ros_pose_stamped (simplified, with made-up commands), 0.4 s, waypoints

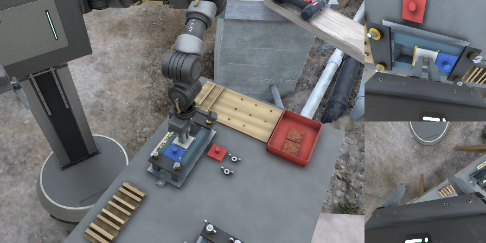R 361 -136 1138, 0 0 -100, 0 100 0, 110. L 531 303 925, 0 -1 -100, 46 -89 1, 14. Base. Camera 1036 -23 1716, -54 35 -76, 53 85 1
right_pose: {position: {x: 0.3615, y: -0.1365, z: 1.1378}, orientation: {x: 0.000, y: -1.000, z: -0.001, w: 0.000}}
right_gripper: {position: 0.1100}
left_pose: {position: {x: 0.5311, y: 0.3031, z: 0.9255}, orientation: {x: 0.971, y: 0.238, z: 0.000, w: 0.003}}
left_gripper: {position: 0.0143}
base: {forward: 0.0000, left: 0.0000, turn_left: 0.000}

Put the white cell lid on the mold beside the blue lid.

right_pose: {position: {x: 0.3616, y: -0.1368, z: 1.1377}, orientation: {x: 0.000, y: -1.000, z: -0.001, w: 0.000}}
left_pose: {position: {x: 0.5306, y: 0.3036, z: 0.9232}, orientation: {x: 0.971, y: 0.237, z: 0.001, w: 0.003}}
left_gripper: {position: 0.0343}
base: {forward: -0.0001, left: 0.0011, turn_left: 0.000}
